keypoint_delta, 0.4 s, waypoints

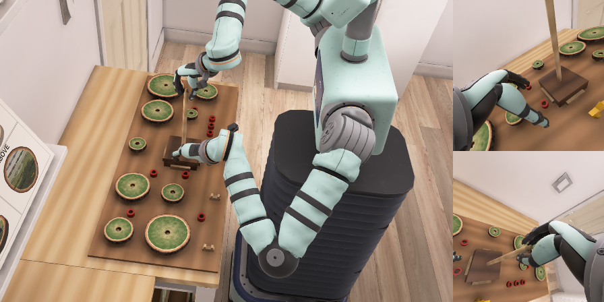R -26 822 995, 0 100 1, -80 -1 60, 21, tips 13 23 104, 20 56 105, 5 56 105. L 6 972 892, 6 93 37, 98 0 -18, 76, tips 12 5 105, 18 -84 106, 4 -83 106. Base. Camera 1083, 7 72 69, 99 -10 0

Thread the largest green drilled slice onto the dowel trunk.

R500500502514499531490500465t499500500i500500500m500500500 L500500500504500498495500500t500500500i500500500m500500500 B500499500
